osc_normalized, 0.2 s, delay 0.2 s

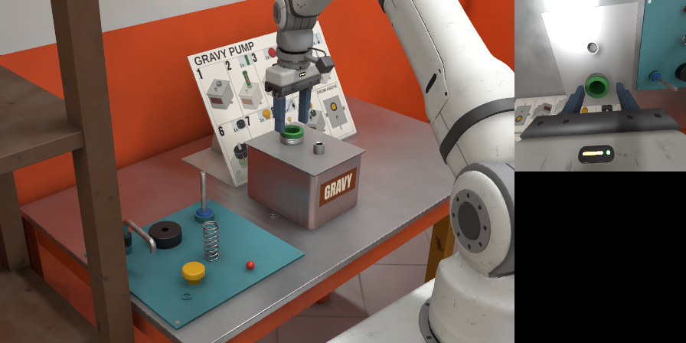R 686 -240 938, 1 0 -100, -9 100 0, 58. Base. Camera -231 582 1480, 69 -55 -47, -62 -78 1

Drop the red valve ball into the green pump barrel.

[-0.166, 0.244, -0.049, 0.000, 0.000, 0.000, -0.05, 0.000, 0.000, 0.000]
